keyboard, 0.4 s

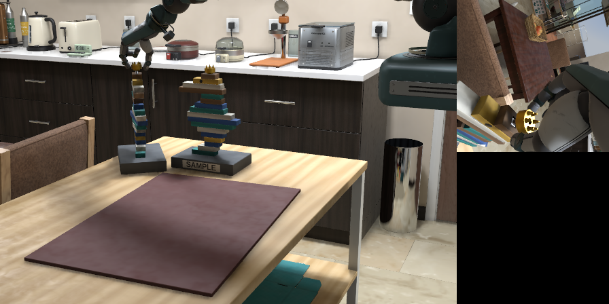R -264 231 1727, -6 90 43, -100 -8 4, 21, tips 16 21 124, 15 72 125, 7 44 74. Base. Camera 526, 0 27 96, 100 1 0

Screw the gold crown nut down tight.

> d1 f1 s2 i17 q11 j2 x1
